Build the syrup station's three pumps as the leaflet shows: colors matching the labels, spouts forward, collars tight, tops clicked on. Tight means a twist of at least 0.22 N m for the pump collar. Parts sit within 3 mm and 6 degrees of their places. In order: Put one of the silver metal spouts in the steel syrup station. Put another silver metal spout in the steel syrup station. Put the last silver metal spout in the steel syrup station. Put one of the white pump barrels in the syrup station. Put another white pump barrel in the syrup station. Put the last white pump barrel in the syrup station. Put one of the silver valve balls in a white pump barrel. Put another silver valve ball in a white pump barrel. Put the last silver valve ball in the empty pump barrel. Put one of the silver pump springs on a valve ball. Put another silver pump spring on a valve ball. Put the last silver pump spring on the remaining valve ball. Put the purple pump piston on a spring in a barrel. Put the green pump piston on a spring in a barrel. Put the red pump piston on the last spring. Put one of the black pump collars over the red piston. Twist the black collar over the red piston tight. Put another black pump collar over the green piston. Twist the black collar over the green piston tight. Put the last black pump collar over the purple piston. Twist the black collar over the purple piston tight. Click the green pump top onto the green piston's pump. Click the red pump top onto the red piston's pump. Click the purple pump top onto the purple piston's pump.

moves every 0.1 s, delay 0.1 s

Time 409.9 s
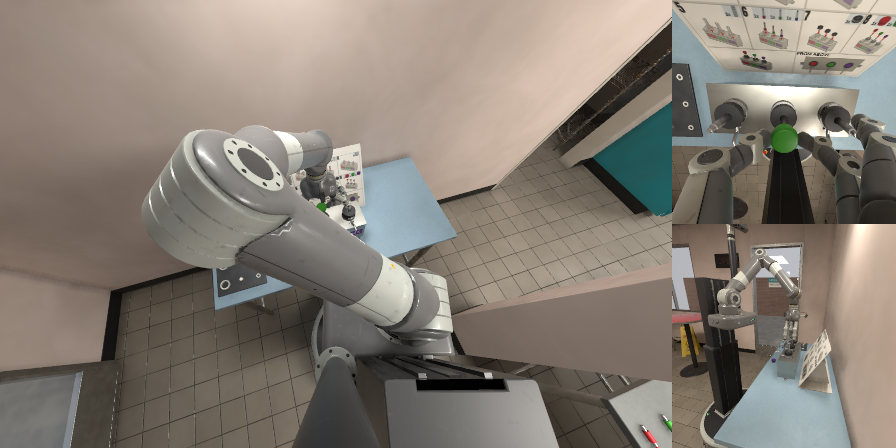C563 R487677354502600501596498528030t500473675i530596676m500526677r470595676e473548276 E500563

R501505500
R500505500
R500506500
R500507499
R500507499
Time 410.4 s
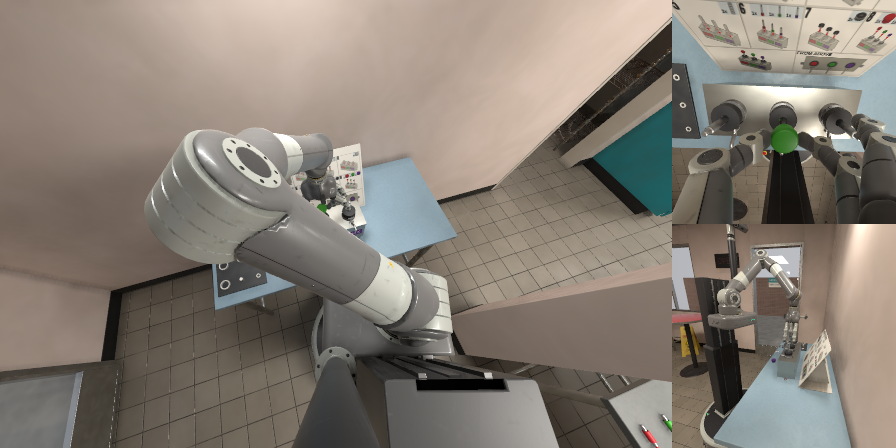C563 R487680354502600501596498528030t500473675i530596676m500527677r470595676e472549278 E500563

hold
R500507500
hold
Ri500499500m500473490
R500504499t500509497m500486496
R500501499t500499500i500501500m500500501
R500499500t500498500i500501500m500501500e498501498
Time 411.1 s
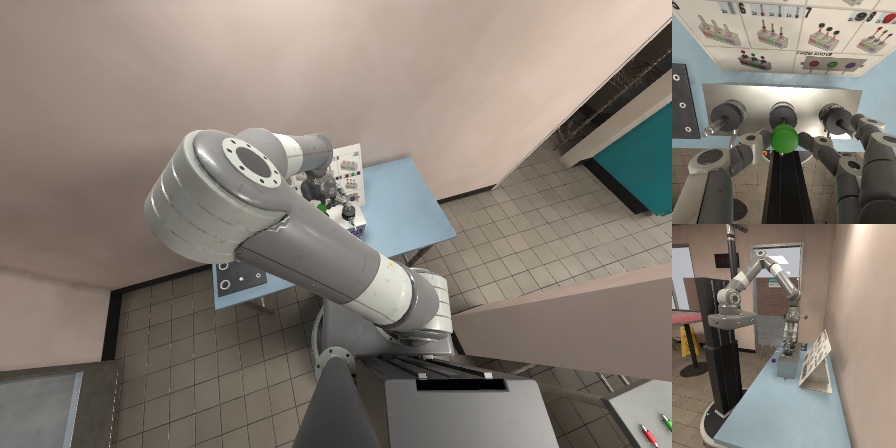C563 R487680354502600501596498528031t500472675i530595676m500527677r470595676e472549278 E500563

Rt500497500m500502500
Rt500497500m500503500
Rt500492500i500509495m500507500r500510495
Ri500517490m500507500r500519489
Ri500519489m500505500r500520488
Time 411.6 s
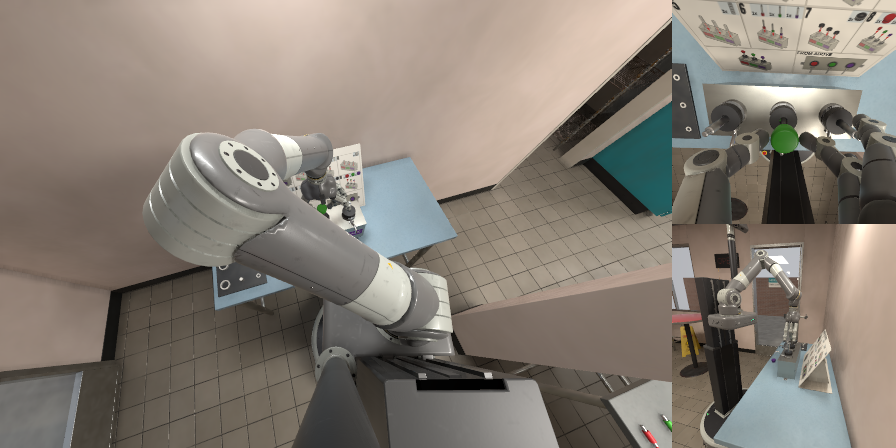C563 R487680354502600501596498528043t500466676i530600674m500532678r470599674e472549277 E500563

Ri500519488r500519487
R500496500i500513490r500513490
R500490500i500508493
R499483500500499500500i500504496r500505496
R498477500500497500500t500499500m500501500r500503498
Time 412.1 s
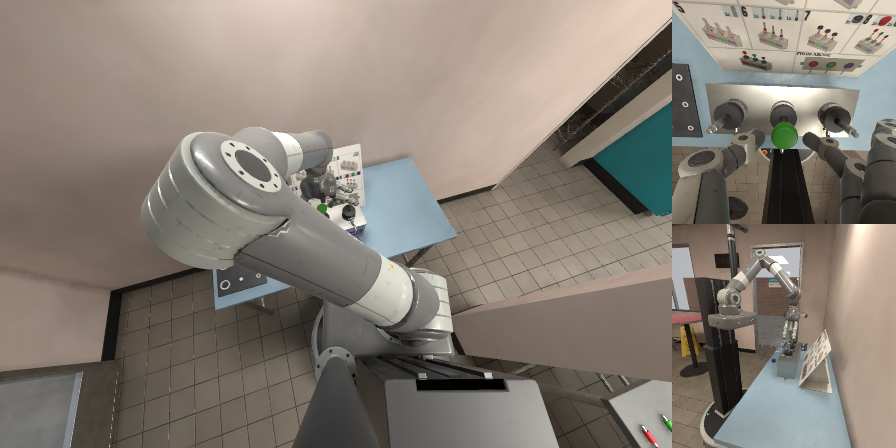C563 R487677354502600501596498528050t500462676i530620661m500536678r470622659e473548276 E500563

R490479502500493500500
R477486505500487500500
R465494505499481499500
R457501502499475499500
R457506499500472500500
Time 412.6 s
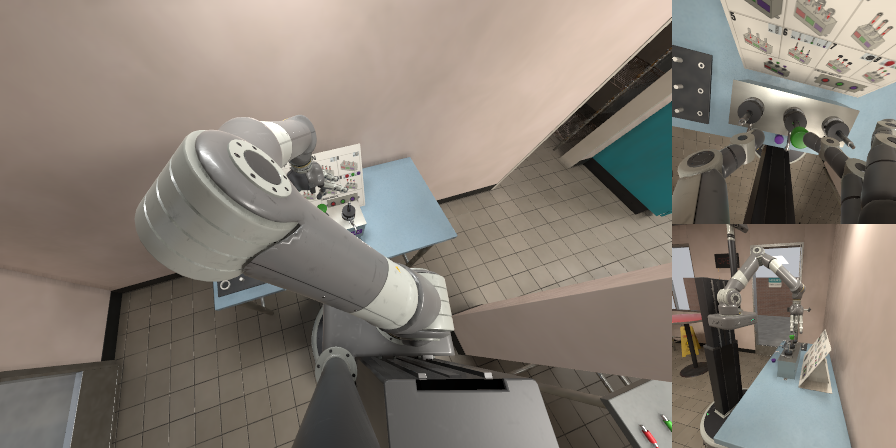C563 R475669356502600501586498551051t500462676i530620661m500536678r470625657e476545272 E500563

R460508496500470500500e494505502
R463509494499468500500e494505502
R465510494499467500500
R467511495500467500500
R468511496500466500500
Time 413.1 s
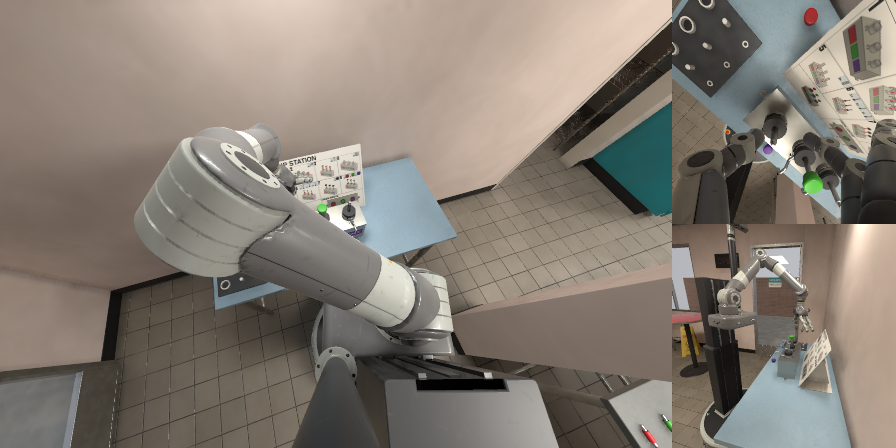C563 R453674353503600501540498591051t500462676i530620661m500536678r470625657e473548274 E500563

R468512499500466500500
R468513501500466499500
R468515503501467499500
R468516506501468500500e490515513
R467518508500468500500e489518516
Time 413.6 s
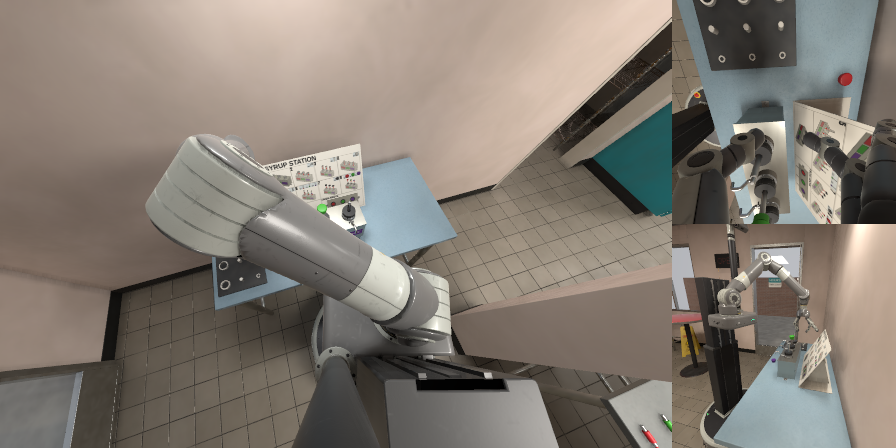C563 R435682354504600504475497597051t500462676i530620661m500536678r470625657e470552280 E500563

R467520511500469500500e489520519
R467521514501470501500e489522521
R468522517501471501500e489525522
R469524520501472501500
R470526522501472501500
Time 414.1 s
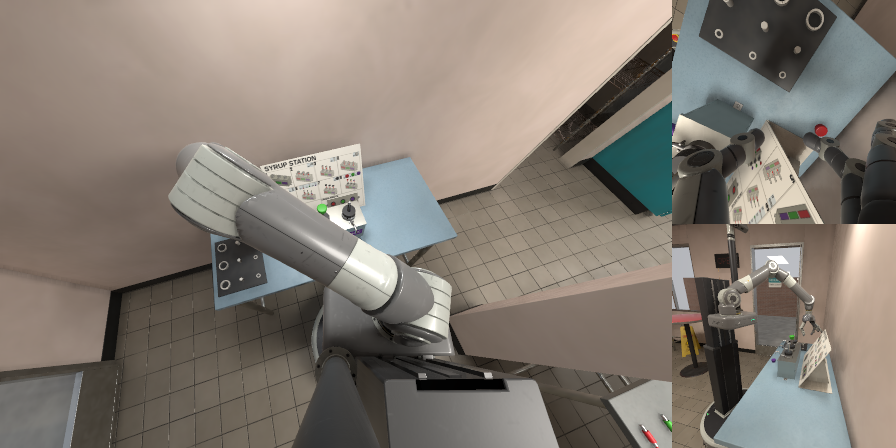C563 R417693362502600505425498566051t500462676i530620661m500536678r470625657e463565291 E500563

R474527525501473501500
R477529528501473501500
R483531531501474501500
R489532535501475501500
R498532537501477501500
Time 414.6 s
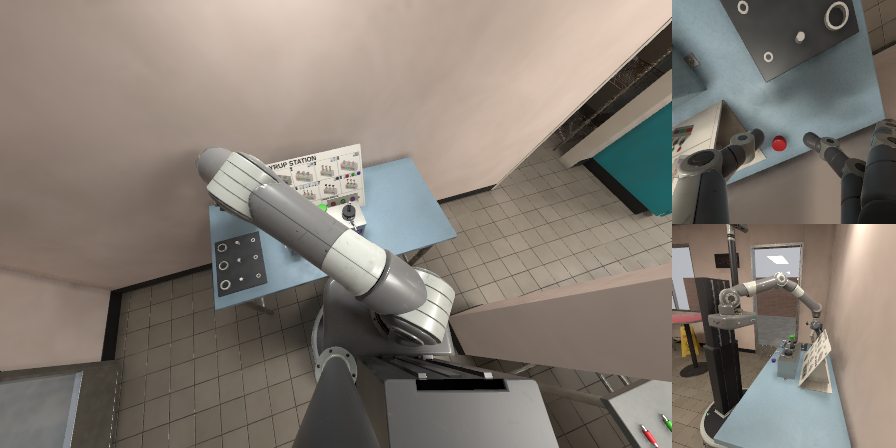C563 R404709376499600506402498519051t500462676i530620661m500536678r470625657e460586308 E500563

R508531537501481502500
R513527532501486502500
R515521525501491501500
R514514518501495501500
R511509512501497501500
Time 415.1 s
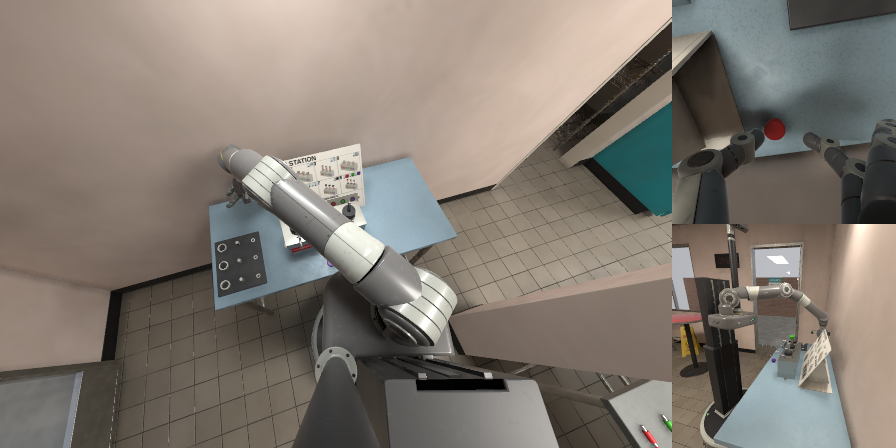C563 R408724393497600506401497489051t500462676i530620661m500536678r470624657e465604323 E500563

R507505507
hold
hold
hold
R501501500
R501505500
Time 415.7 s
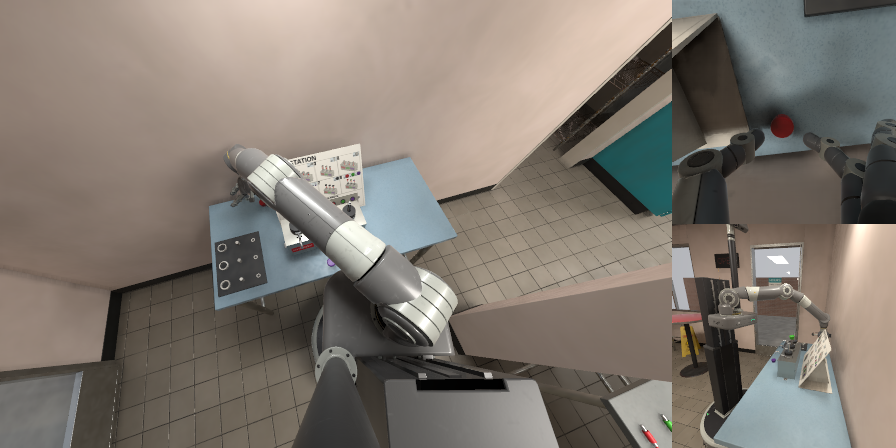C563 R411726396496600507401497488051t500462676i530620661m500536678r470625657e467606325 E500563

R501509500
R501513500
R500515500
R500513500
R500508501t500504500m500497500
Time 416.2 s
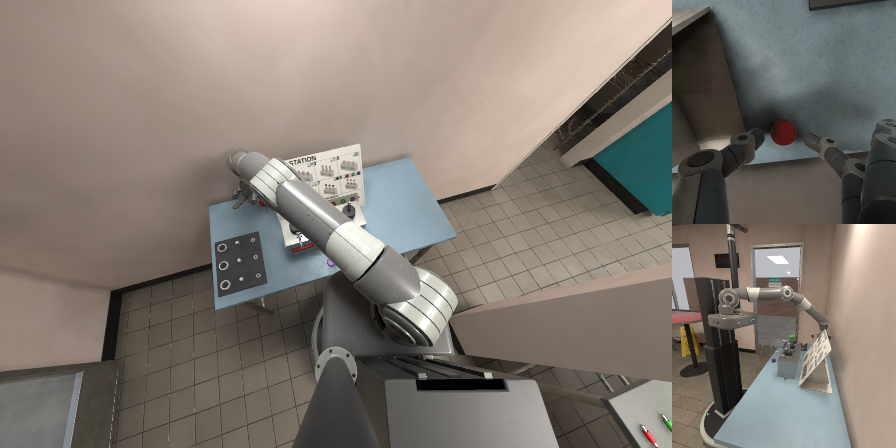C563 R411731395496600506401497488051t500462676i530620661m500536678r470624657e467610326 E500563

R501505500m500496500
R500502500t500504500
Rt500504500m500496500
R500500500t500504500m500496500
Rt500504500
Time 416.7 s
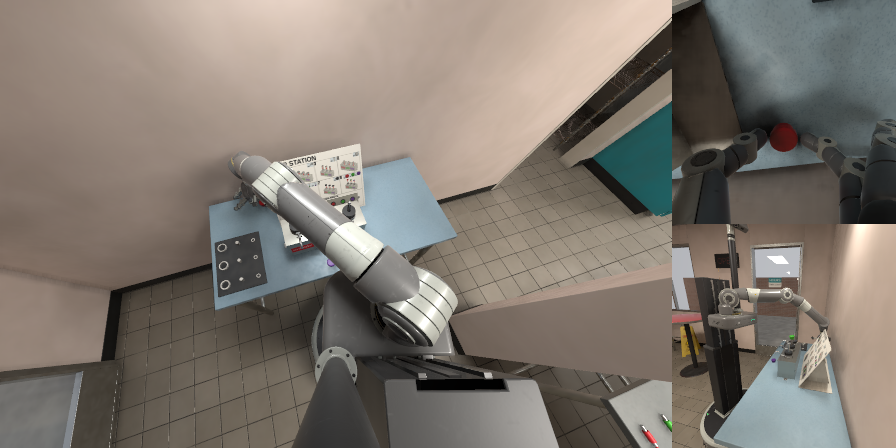C563 R411734396496600507401497488044t500466676i530620661m500532678r470625657e467613326 E500563

Rt500504500m500496500
Rt500504500m500496500
Rt500504500
Rt500500501m500500501
Rt500506498i500503497m500490497r500497503
Rt500513496i500499500m500479493r500493506
Rt500519493i500496504m500471489r500493506
